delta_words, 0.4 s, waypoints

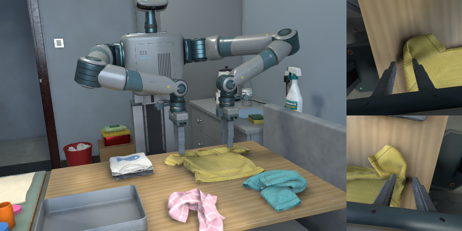R 4 442 1269, 0 100 0, -26 0 97, 42. L 211 443 1325, 0 100 0, 26 0 -97, 41. Base. Camera 478, -1 23 97, 100 5 0

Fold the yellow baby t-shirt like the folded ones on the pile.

R left 8 up 66 near 3 tipaway 0 L right 7 up 67 away 1 tipaway 0 open 2 B500500500
